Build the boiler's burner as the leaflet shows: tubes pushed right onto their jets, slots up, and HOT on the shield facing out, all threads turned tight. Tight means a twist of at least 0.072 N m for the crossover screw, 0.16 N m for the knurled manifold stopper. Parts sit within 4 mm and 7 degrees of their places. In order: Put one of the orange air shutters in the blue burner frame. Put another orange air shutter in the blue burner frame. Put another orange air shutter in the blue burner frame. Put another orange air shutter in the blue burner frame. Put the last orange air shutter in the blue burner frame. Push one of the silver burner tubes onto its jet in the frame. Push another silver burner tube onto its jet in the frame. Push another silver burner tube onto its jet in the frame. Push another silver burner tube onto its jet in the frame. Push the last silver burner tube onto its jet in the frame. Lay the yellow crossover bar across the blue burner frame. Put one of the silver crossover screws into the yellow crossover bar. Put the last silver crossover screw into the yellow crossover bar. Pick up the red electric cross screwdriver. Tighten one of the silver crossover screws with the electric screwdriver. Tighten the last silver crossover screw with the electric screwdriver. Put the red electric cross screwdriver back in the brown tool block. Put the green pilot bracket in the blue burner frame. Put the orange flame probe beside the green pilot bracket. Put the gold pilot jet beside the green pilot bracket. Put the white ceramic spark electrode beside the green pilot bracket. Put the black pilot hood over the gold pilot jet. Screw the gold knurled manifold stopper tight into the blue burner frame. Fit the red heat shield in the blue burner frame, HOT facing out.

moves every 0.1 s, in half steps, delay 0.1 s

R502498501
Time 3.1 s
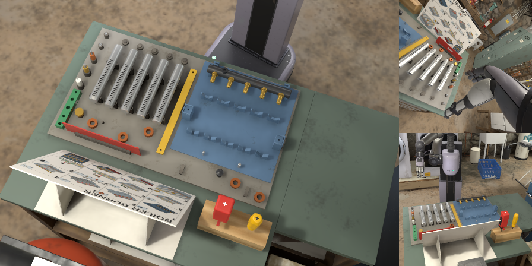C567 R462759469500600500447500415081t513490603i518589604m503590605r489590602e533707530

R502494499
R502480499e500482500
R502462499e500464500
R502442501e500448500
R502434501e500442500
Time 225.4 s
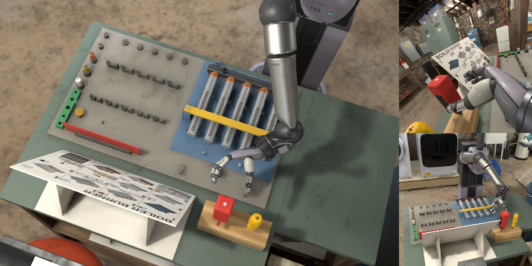C567 R531785331469534411406501533072t512497605i518581606m504582605r489582602e557731423

R498502487
R492510471
R488516457
R485520446
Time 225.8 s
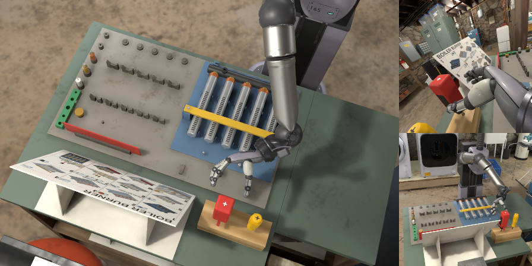C567 R530786327469535412406501533072t512497605i518581606m504582605r489582602e557735421

R483520445
R485518452
R489512466
R495506482
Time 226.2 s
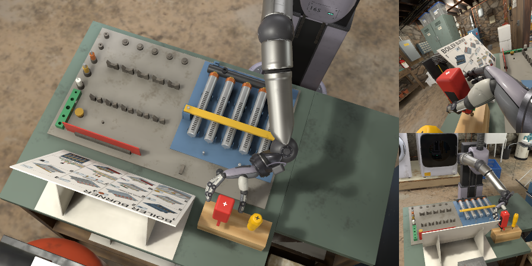C567 R527789319469535412406501534072t512497605i518581606m504582605r489582602e558748418

R498502493
hold
hold
hold
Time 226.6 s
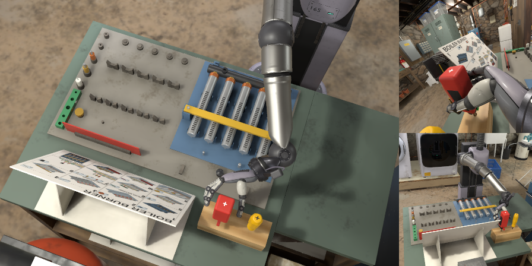C567 R526790318469535412406501533072t512497605i518581606m504582605r489582602e559750418

hold
Rt500504500i500496500m500495500r500494500
hold
Rt500504500i500496500m500495500r500494500
Rt500503500i500496500m500495500r500494500
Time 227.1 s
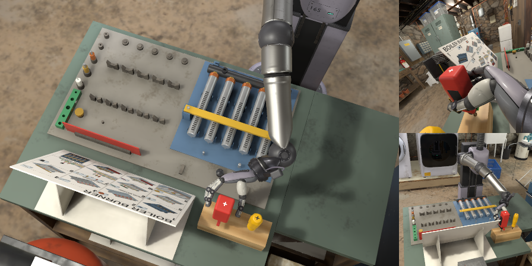C567 R526790318469535411406501533064t513501605i518577606m504577605r489577602e559751418

Rt500504500i500496500m500495500r500494500
Ri500496500m500495500r500494500
Rt500503500i500496500m500495500r500495500
Rt500503500i500496500m500495500r500495500
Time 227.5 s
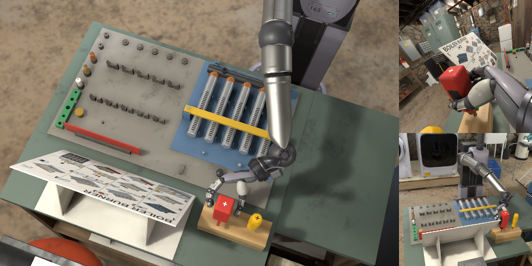C567 R526790318469534411406501533055t513505605i518572606m504571605r489569602e559751418

Rt500504500i500496500m499495500r500495500
Ri500496500m499495500r500495500
Rt500504500i500496500m500495500r500495500
Rt500504500i500495500m500495500r500495500
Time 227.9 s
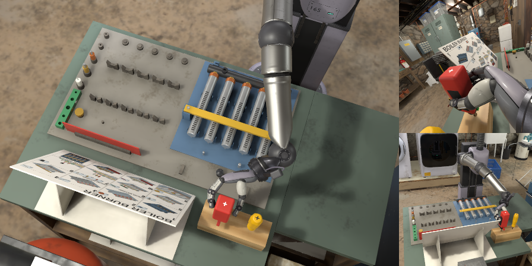C567 R526790318469534411406501533045t513509605i518567606m503565605r489564602e559751418

Rt500504500i500495500m500495500r500501500
Rt500499500i500494500m500495500
Ri500494500m500500499
Ri500494500
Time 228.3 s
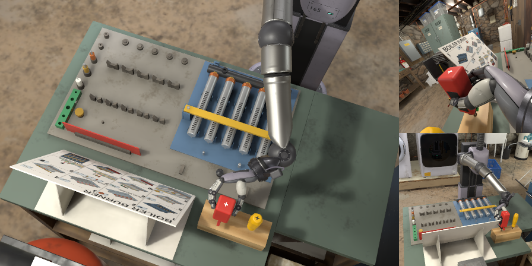C567 R526790318469534412406500534041t513509605i518562606m503562606r489565602e559751418

Rt501512499i500495499m500496499r500499500
Rt501523496i500489497m500492498r500497500
Rt502531493i499484495m500490498r500496500
Rt502528493i499483495r500496499
R503494503t502529492i499481494m501488497r500496499
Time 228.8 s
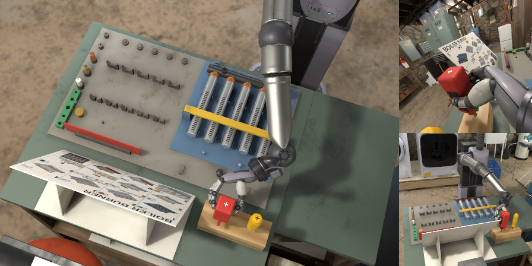C567 R526790318469534412406500533037t512512605i517561605m503561605r489562602e559751418

R504488501
R502476501
R502462501
R503444503
R503434505
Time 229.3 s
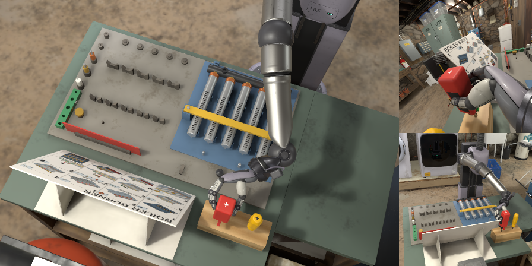C567 R526787317469535412406501533037t511512604i517560605m503561605r489562602e558747418

R503428505
R501426502
R503424505t504530492i500483495r501497500
R507424510
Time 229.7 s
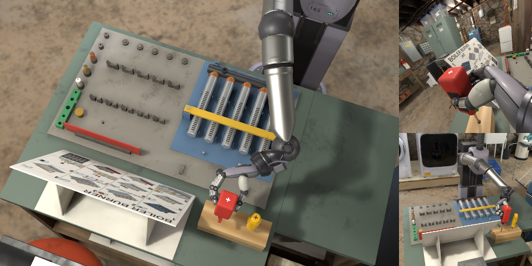C567 R526776318469534411406501533037t512511604i517560605m503561605r489562602e558740420

R516428523
R529436542
R550452565
R567468591
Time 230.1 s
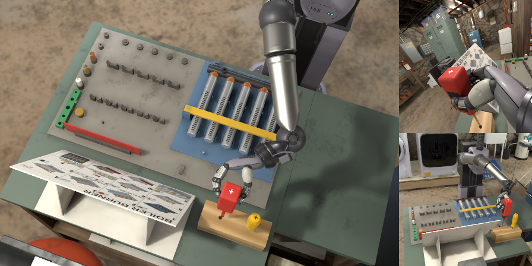C567 R529766321469534411406501533037t513511604i517560605m503561605r490562602e557729424

R581482609499500502500
R587490621e525406555
R591496624e532418555
R593498625e537428552
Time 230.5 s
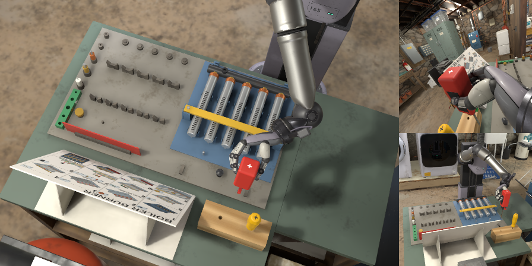C567 R541763337469534411406500533037t513511604i517560605m503561605r490562602e560713432

R593500625
R592498627
R591500624
R589504622
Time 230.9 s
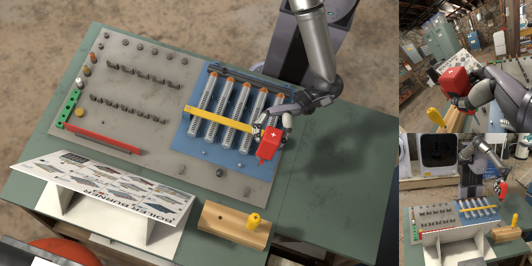C567 R556763357469534411406500533037t513511604i517560605m503561605r490562602e566704440

R581512609
R567522591e520492510
R548528564498500499500e504508493
R528530539
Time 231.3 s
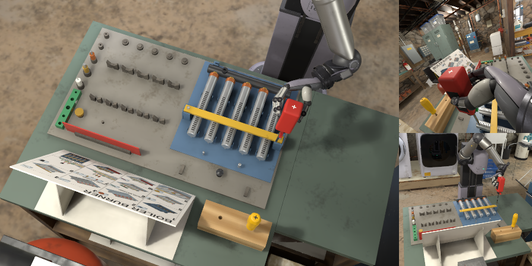C567 R568765374469534411406500533036t513511604i517560605m503561605r490562602e570701443

R515524519
hold
R505506504
hold
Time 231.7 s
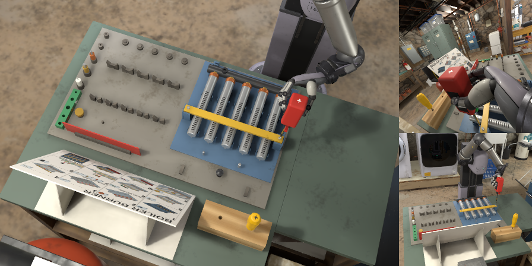C567 R571769377469533411406500533036t513511604i517560605m503561605r490562602e570703442

hold
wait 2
Rm500488496r500496499
R501498502
R501502504
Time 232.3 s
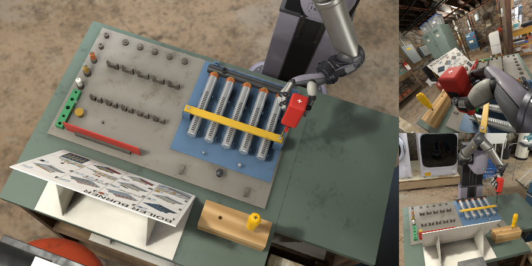C567 R571769377469533411406500533036t513511604i517560605m503560605r489561602e570703441

R501506504
R500512506
R500514506
R500514506
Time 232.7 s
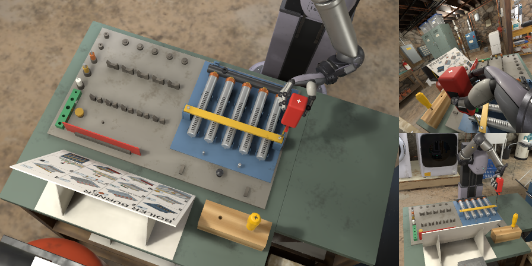C567 R571770377469533411406500533036t513511604i517560605m503560605r489561602e570704441

hold
hold
R501500502
hold
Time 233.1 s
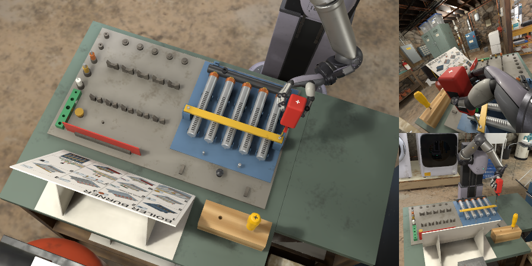C567 R570772378469533411406500533036t513511604i517560605m503560605r489561602e570704440

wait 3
R499500502
hold
R498502501
R499504502
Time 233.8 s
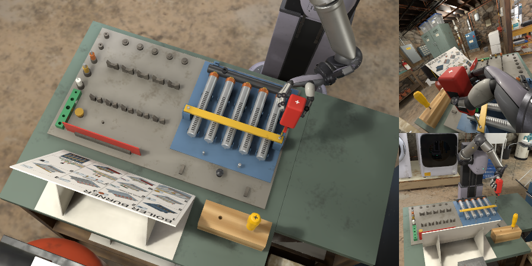C567 R570772378469533411406500533036t513511604i517560605m503560605r489561602e570704440

R499504502t501530492m501488495
R501504502
R502502501
R502502501
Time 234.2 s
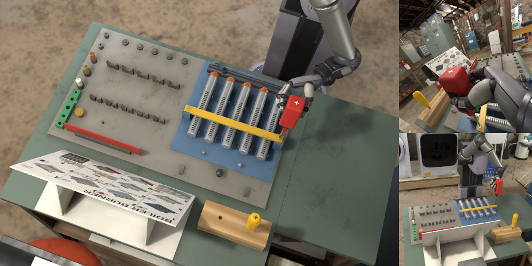C567 R570773378469533411406500533036t513511605i517560605m503560605r489561602e571705439

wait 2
R501502502
R501504502
R501508502
R502512501
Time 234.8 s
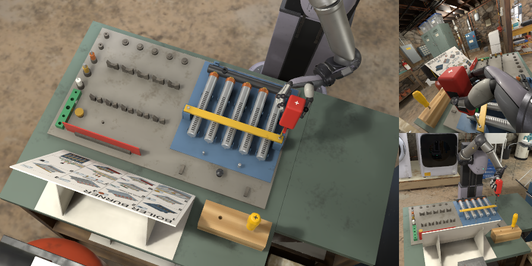C567 R570774378469533411406500533036t513511605i517560605m503560605r489561602e571705439

R500512500502500501500i500484496
hold
R501510498
hold
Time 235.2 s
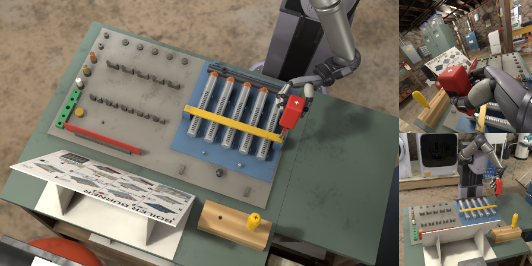C567 R570774378469533411406500533036t515511605i519560605m504560605r490560602e571706439

Rt498531492
hold
hold
R501510498
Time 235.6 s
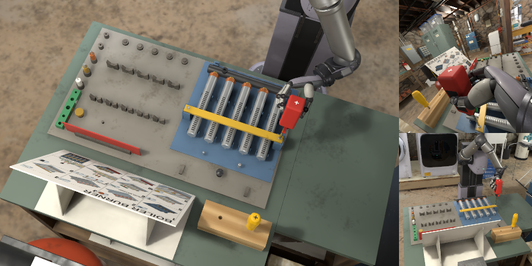C567 R570775378469533411406500533036t515511605i519560605m504560605r490560602e571706439

hold
Rt497531492
hold
hold
